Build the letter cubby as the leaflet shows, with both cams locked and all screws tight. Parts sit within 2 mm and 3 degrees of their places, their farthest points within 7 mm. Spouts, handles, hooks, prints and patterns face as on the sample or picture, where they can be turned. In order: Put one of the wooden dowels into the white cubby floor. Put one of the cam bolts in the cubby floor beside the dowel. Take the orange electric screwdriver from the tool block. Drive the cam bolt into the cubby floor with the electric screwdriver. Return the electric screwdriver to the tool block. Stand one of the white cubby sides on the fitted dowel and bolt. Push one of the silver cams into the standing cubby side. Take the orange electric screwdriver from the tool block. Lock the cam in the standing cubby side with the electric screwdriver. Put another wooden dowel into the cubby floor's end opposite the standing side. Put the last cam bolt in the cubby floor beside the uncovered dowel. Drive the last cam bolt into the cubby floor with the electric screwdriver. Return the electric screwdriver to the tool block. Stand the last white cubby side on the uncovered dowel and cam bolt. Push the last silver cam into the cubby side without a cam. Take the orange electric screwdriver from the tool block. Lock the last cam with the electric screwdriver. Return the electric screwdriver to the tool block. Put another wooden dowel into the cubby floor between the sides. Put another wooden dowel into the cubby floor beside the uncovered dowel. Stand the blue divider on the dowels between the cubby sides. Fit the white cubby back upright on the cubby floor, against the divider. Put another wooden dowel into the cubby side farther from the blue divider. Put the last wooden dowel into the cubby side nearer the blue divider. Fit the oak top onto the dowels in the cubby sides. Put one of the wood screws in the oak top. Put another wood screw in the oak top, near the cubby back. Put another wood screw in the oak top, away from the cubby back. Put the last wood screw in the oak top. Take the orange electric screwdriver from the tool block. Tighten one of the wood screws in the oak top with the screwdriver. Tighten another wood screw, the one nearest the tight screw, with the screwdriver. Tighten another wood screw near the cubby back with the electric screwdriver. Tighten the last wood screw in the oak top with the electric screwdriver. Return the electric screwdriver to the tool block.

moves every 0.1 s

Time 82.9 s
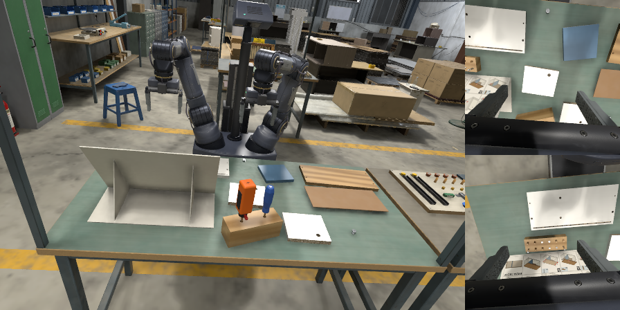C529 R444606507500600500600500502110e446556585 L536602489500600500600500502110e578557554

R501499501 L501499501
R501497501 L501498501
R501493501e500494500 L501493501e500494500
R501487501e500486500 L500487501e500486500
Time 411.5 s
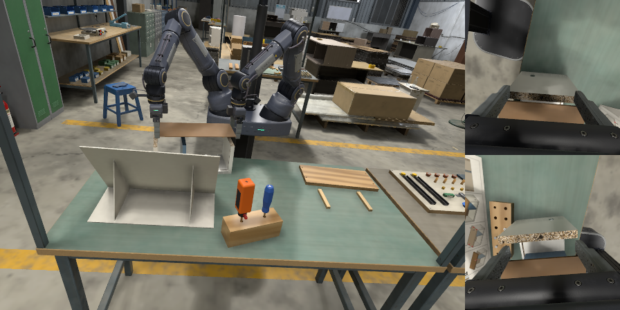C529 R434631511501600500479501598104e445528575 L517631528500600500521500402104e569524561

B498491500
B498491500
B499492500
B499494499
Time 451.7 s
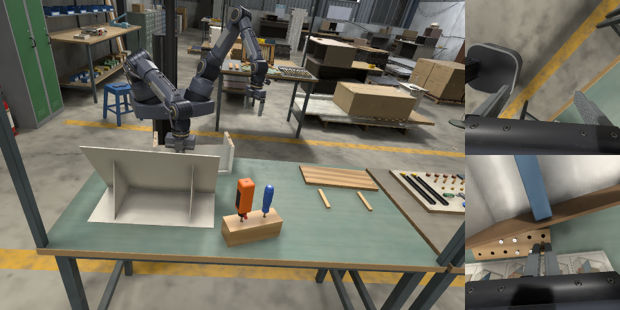C529 R464650484500600499600500499006e413565539 L543628590499600500560500420104e516519645

R488445511500506499500e482465509
R481445516501506500500
R475449521501506500500
R470456527500507500500
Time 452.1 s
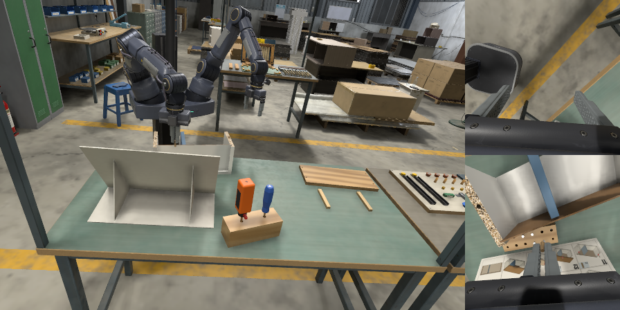C529 R455625491501600499599499489006e399543547 L543628590499600500560500420104e516519645

R465462531500507500500
R460472535501507500500
R459486536501507500500
R465506530501506500500
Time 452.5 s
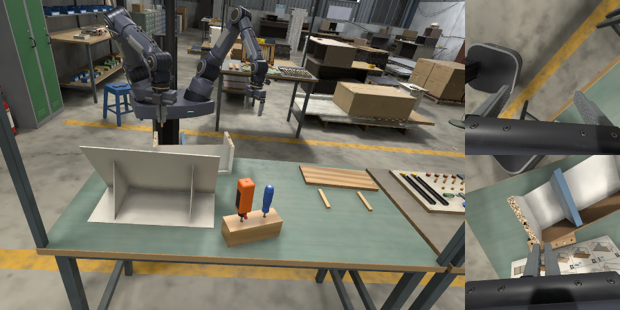C529 R440615504501600499598499480006e387531557 L543628590499600500560500420104e516519645

R477523521501504500500
R488529511
R496526504500501501500
R499516501
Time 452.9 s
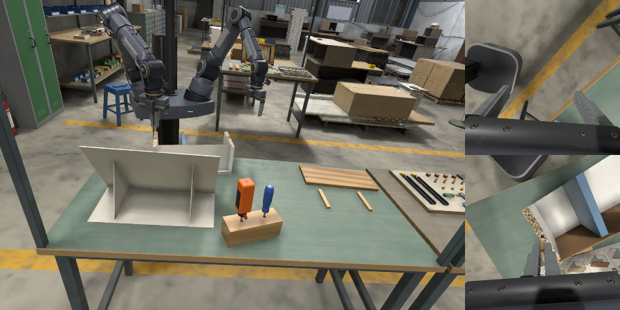C529 R433626509500600500597500476006e384530558 L543628590499600500560500420104e516519644

hold
hold
hold
R499506501
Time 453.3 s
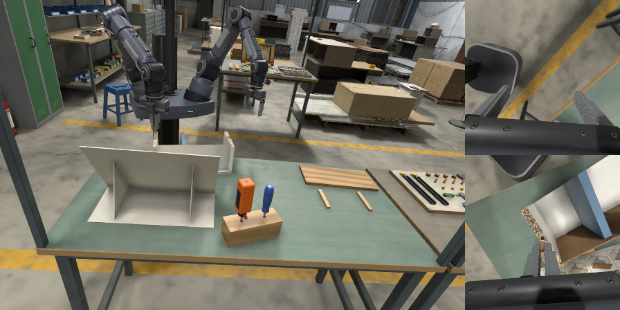C529 R434627509500600500597500476006e384530558 L543628590499600500560500420104e516519645

R499512501e498506493
R499513501e498507493
R499510501500500499500e500505495
R499507501
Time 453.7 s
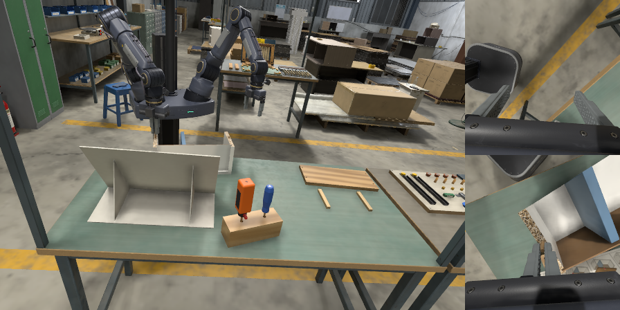C529 R433633509500600500597500476006e384533555 L543628590499600500560500420104e516519645

R499506501
hold
hold
hold
R499504501
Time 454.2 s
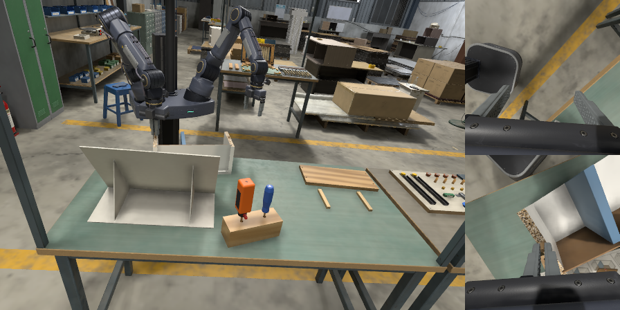C529 R433634509501600500597499476006e384533555 L543628590499600500560500420104e516519645

R499508501
R499510501
R499511501
R499512501
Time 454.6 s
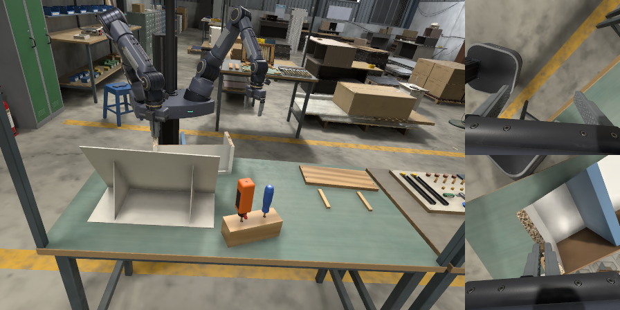C529 R433637509501600500597499476006e385534553 L543628591499600499560500420104e516519644

R499513501
R499511501
hold
hold
R499504501
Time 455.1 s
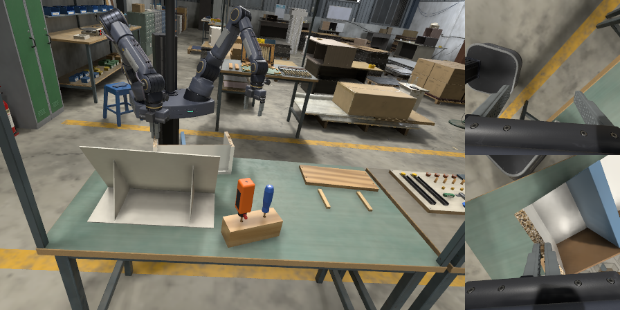C529 R433638509501600500597499476006e386535553 L543628591499600499560500420104e516519644

R499500501500500500510
R499499501
hold
hold
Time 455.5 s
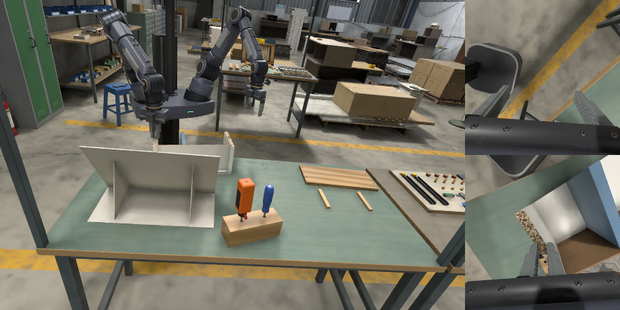C529 R433638509501600500597500476016e385535553 L543628590499600500560500420104e516519645

R500497501
R500490501
R500484501
R499488501
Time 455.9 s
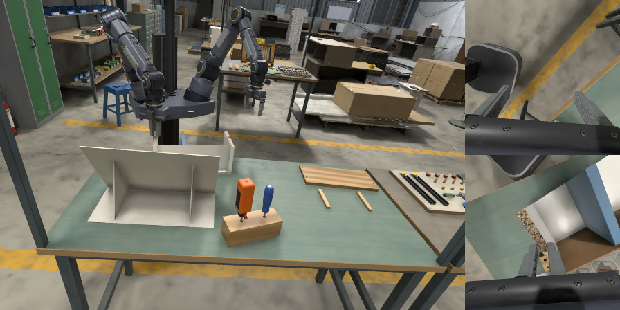C529 R433634509501600500597499476016e385533555 L543628590499600500560500420104e516519645

hold
hold
R500499501500500500484
hold
hold
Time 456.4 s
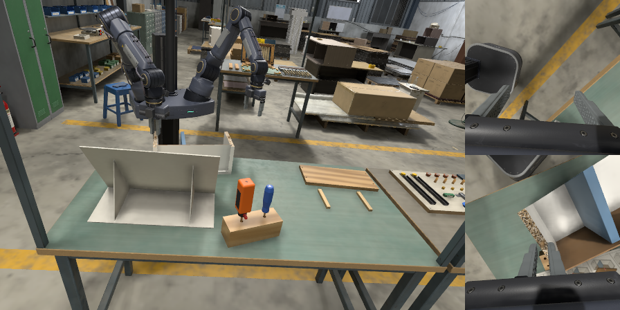C529 R433633509501600500597499476016e385533555 L543628590499600500560500420104e516519645

hold
hold
hold
R499501501
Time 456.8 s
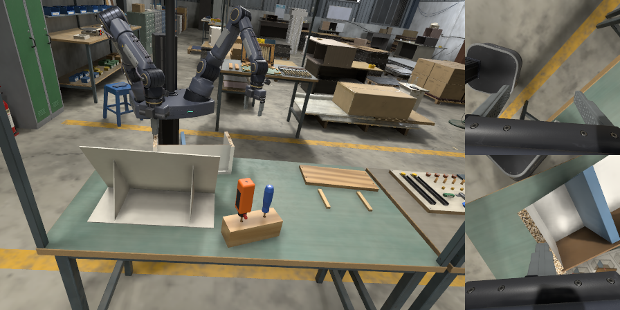C529 R433633509501600500597499476000e385533555 L543628590499600500560500420104e516519645

R499505501
R499509501
R499511500
R500511500
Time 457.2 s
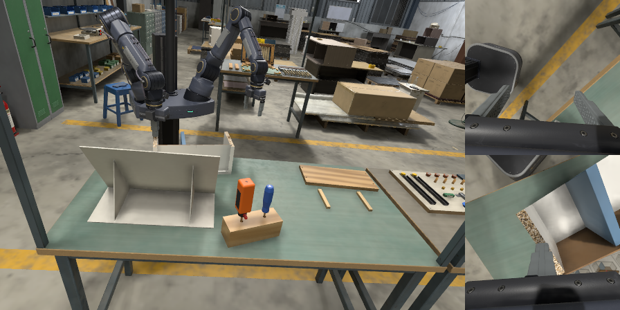C529 R433635509501600500597499476000e385533554 L543628591499600499560500420104e516519645

R499515500
R499518500
R499519500
hold
hold
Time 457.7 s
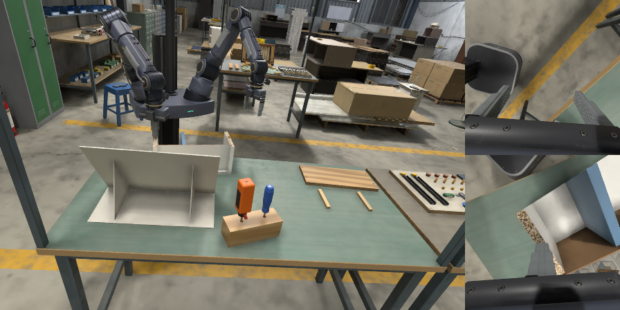C529 R433636509501600499597499476000e386534554 L543628591499600499560500420104e516519644

R499506500 L514504498500502500460
R500493501501499500524 L530510498500504500460
R504480505500492500500 L540520499500506500460
R511471512500484500500 L543527501500508499500
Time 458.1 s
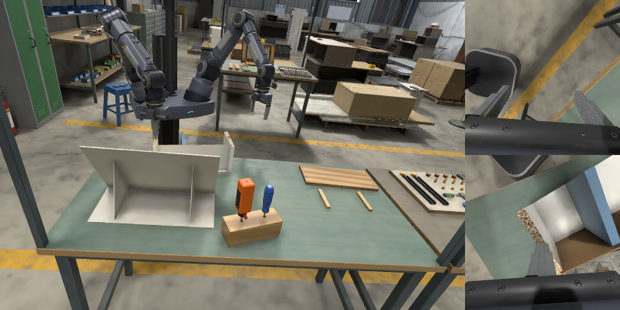C529 R434632510500600500598500481000e385532556 L554633590499600500556500417100e521524640

R519477521500478500500 L544532502500508499460
R526486526500474500500 L544534500500508499460
R529493528500472500500 L545534499500508499460
R530496529500471500500e509502498 L545531499499508499460
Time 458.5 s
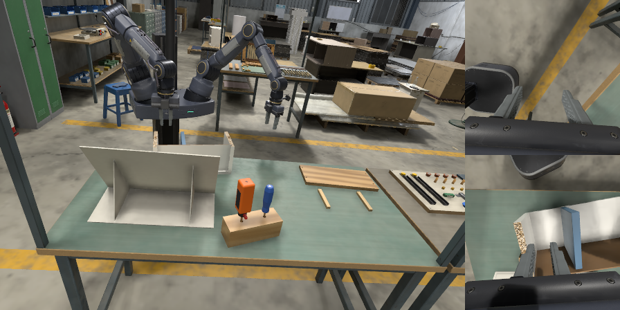C529 R445625520500600500598500518024e387530559 L574648590500600501545501411064e534536632

R530499529500471500500e510504496 L540522500499506499500
R530502529500472500500 L531512500500505499500
R530504529500472500500 L518505500
R530505529500471499500
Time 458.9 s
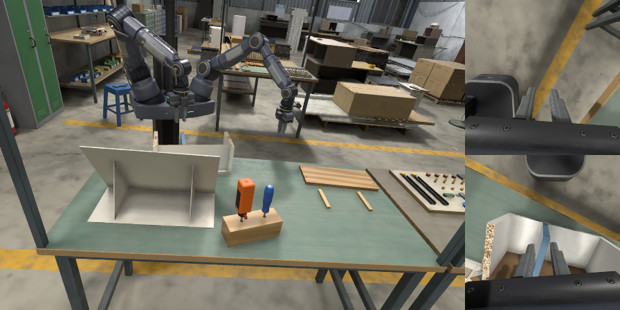C529 R458626533500600500582500557024e393531557 L588655591500600500538500408024e542546631

R528506528500472499500
R528508528500472500500
R529510527500472500500
R528512526500472500500
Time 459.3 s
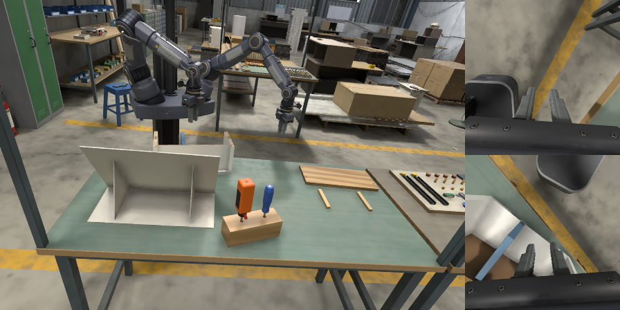C529 R471630545500600500550500586024e402535555 L588655591500600500539500408024e542546631

R528513527500472499500
R527515527500472499500e525517493
R526517526500472500500e527519493
R526519525500472500500e529520495
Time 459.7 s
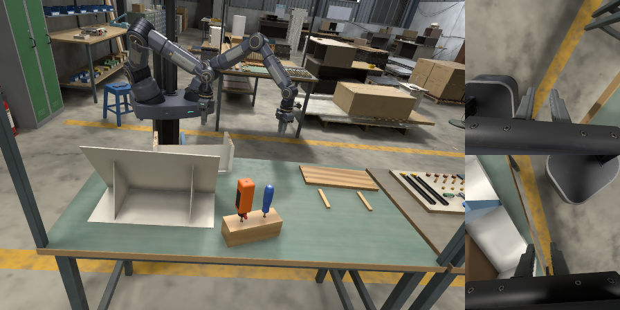C529 R483637557500600500510500600024e413541553 L588655591500600500539500408024e542546631

R525522524500472499500e529521497
R523523522500473499500e527522498
R518521518500477499500e524520499
R513518514499482499500e518516499
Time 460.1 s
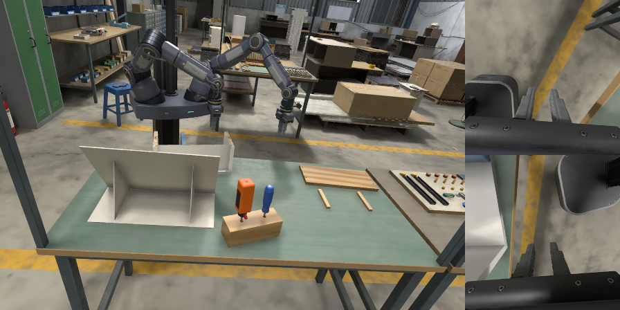C529 R493646566500600500470500595024e425550553 L588655591500600500539500408024e542546631

R506510508499489500500e511510500
R501503503500496500500
hold
hold
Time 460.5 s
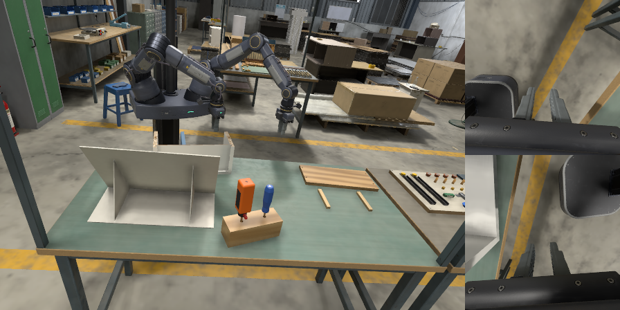C529 R495649568500600500461500592024e428553553 L588655591500600500539500408024e542546630

hold
hold
R498499499
hold
hold
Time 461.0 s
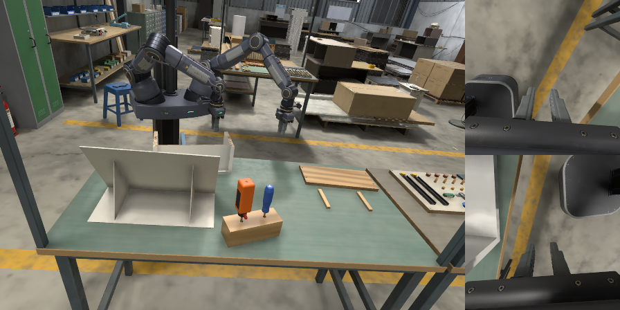C529 R495649568500600500461500592024e427552553 L588655591500600500539500408024e542546631

hold
B501502499
B502506497
B504513494
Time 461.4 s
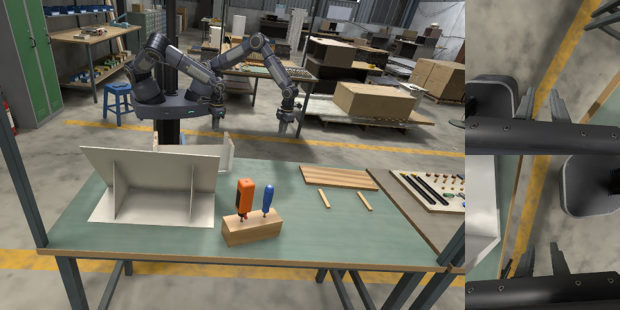C529 R497649567501600500462500592024e430553553 L590654589501600500538500407024e545546630

B507521491
B510528488
B513534485
B514539483
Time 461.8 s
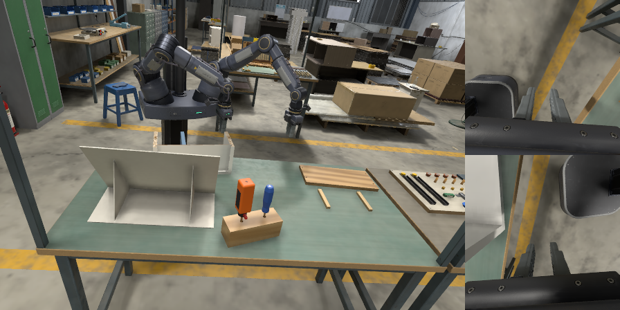C529 R507649566500600500465500594024e437553554 L600655585500600500534500406024e554546627

B517546480
L500499501 B519551478
B520555476
B521558474
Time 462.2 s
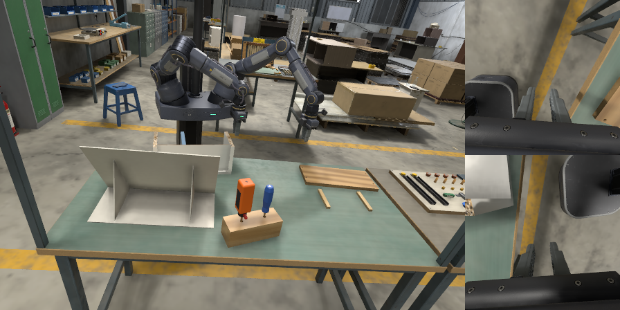C529 R525649562500600500472500596024e454553555 L620655574500600500528500404024e576546620

B522561473
B524563472
B525565471
B526568470
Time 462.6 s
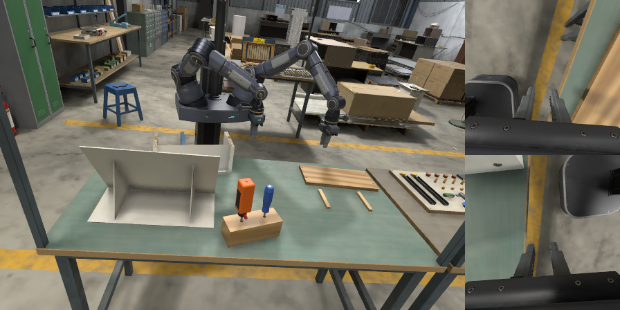C529 R547649556500600500480500598024e475553555 L643654559500600500519500402024e602546610

B524567471
B524566471
B524564472
B523562473
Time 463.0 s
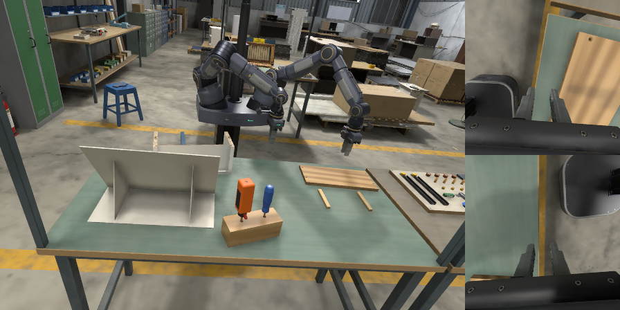C529 R569649548500600500489500599024e498552553 L665655543500600500511500401024e629546596

B522560473
B521557475
B520553477
B518548479
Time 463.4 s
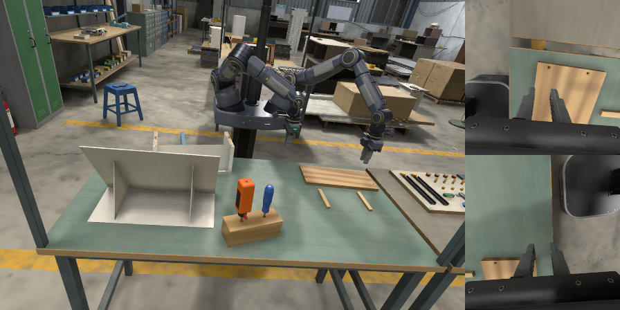C529 R587649539500600500496500600024e517552550 L682655527500600500503500400024e651546583

B516542481
B513536484
B511531486
B509525489
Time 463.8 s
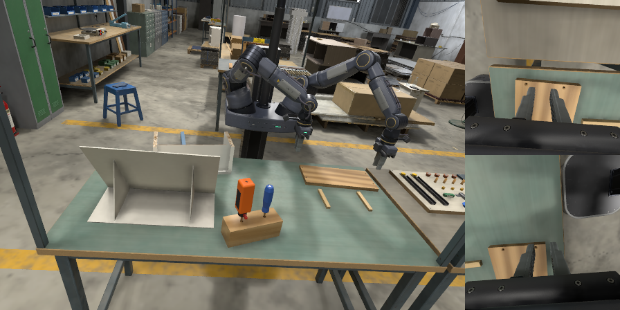C529 R598649533500600500501500600024e529552547 L692655517500600500498500400024e664546573

B506518492
B503511495
hold
hold
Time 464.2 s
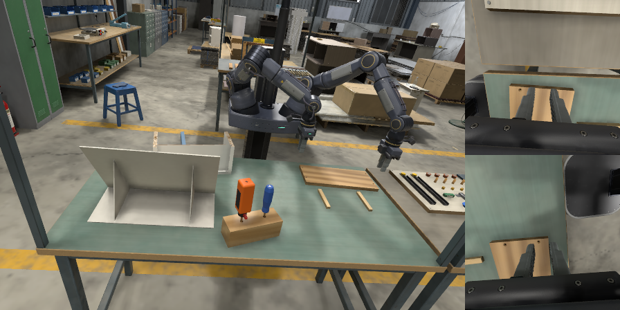C529 R600649532500600500502500600024e533552546 L695655514500600500497500400024e669546570

hold
hold
hold
hold
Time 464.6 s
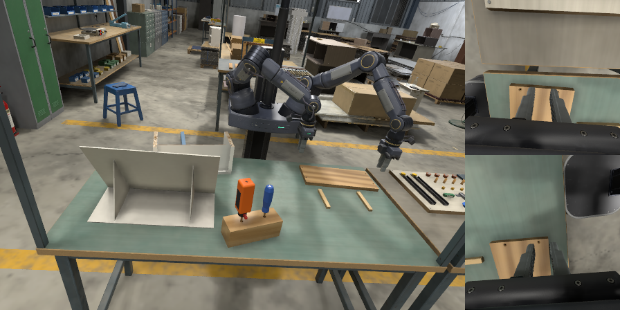C529 R600649532500600500502500600024e533552546 L695655514500600500497500400024e669546570

hold
R499505485
R500510468
R500512462
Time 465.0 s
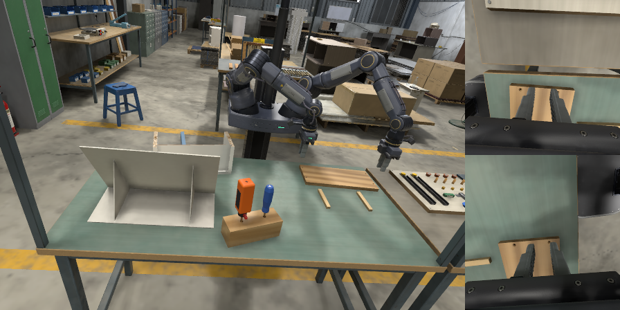C529 R601652523500600500502500600024e533556544 L695655514500600500497500400024e669546570

R500511467
R499506481
hold
hold
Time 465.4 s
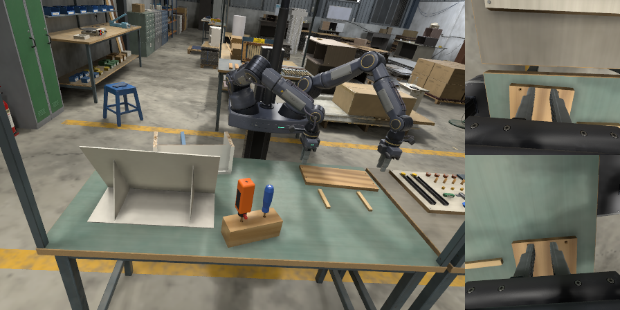C529 R601654515500600500502500600024e535561542 L695655514500600500497500400024e669546570

hold
R499510501500500500540 L498510501500500500540
R499521502500500500540 L498521500500500500540
R499528502500500500540 L497527500500500500540
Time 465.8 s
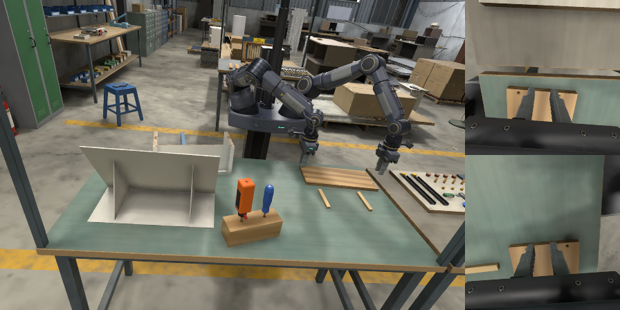C529 R601661516500600500502500600024e536564541 L694661514500600500497500400026e670549568

R498527502500500500540 L497526500499500500540
R498525502500500500540e503517495 L497524501499500500540
R500521501499500500540e503516496 L498520501500499500540
R500516501500500500540 L498516501500499500540
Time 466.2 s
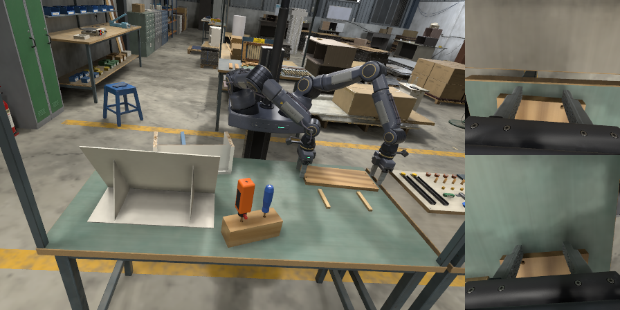C529 R601672516500600500502500600078e538572539 L693672514500600500498500400078e671556564

R500510501500500500540 L498510501500500500540
R501504501 L497504501
R503501501 L496500501
R505499501500500498500 L493499501500500501500
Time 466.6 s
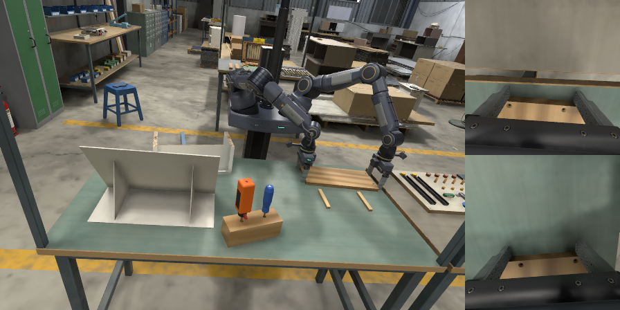C529 R602673516500600500502500600104e539573539 L692673514500600500498500400104e671557563

R507499501500500497500 L492499501500500502500
R509499500500500497500 L489499501500500503500
R512499500499501496500 L486499501500500504500
R513499501 L485500501
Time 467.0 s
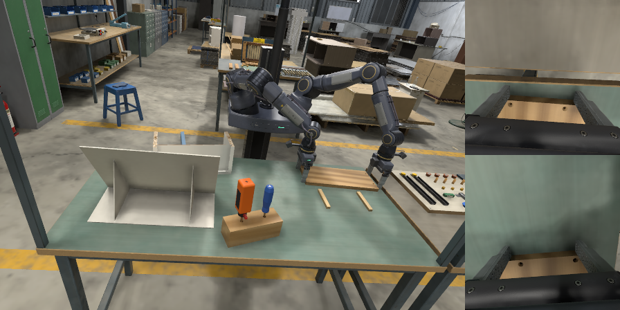C529 R602673516501600500502500600104e539573539 L692673514499600500498500400104e672557564

hold
hold
R513493501499501495500 L484494500
R511486501 L483487500
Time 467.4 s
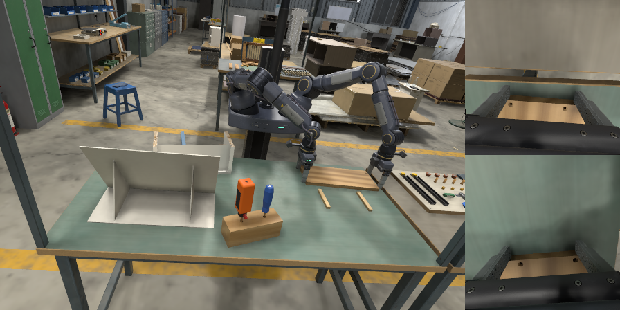C529 R602673516501600501502499600104e539573539 L692672514500600500498500400104e671556564

R505478501 L477480500
R498473502 L470477501
R488471503 L459476502
R479470503 L451475502
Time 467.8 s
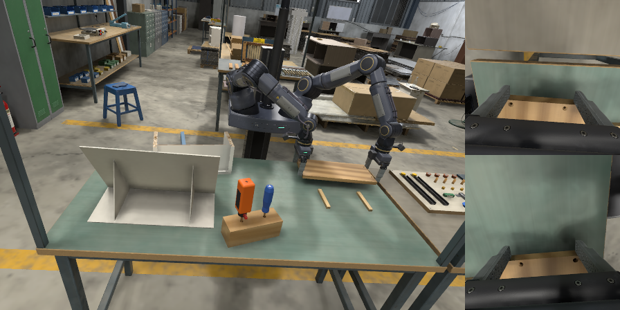C529 R595663516501600500502500600104e533565540 L684662514500600499498499400104e667548566

R474472503 L446476502
R473473503e465481507 L444477502
R473475503e465483508 L445478502
R472476503e466483511 L444479502
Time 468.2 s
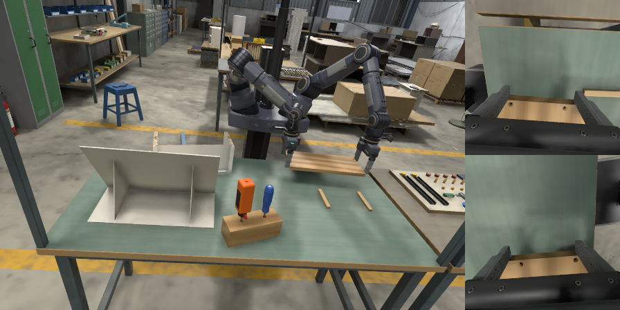C529 R578654516501600500502500600104e517556543 L667653514500600499498499400104e659539569

R471476503e467483513 L443480502
R470477503499500496500e467485515 L442481503
R471478502 L443481504501499505500
R471479500499499496500 L443482505501498505500
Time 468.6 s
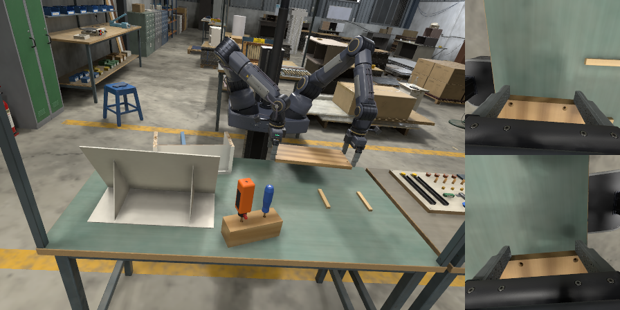C529 R559646516501600501502499600104e502549549 L649645515499600500498500400104e651532571

R470479499499498496500 L442481505
R471481499499498496500 L443482506500497504500
R471482499499497496500 L443483506500497504500
R471482499 L442484506500497505500
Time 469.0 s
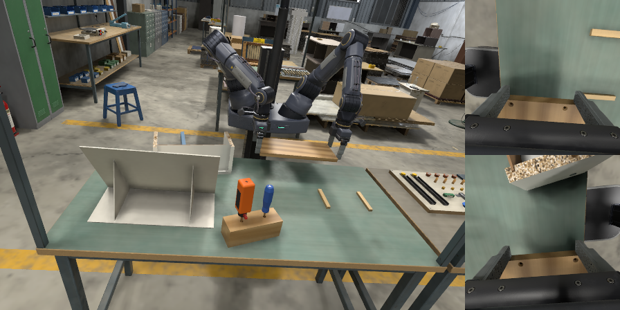C529 R541639515501600501498499600104e489544558 L631639517500600500502500400104e643527573

R471482500499498495500 L442484506500497505500
R470483499499497495500e475496520 L442484506500497504500e478493502
R471484499499497496500e478498519 L443484506500497504500
R470484499499497496500 L442485506500497505500
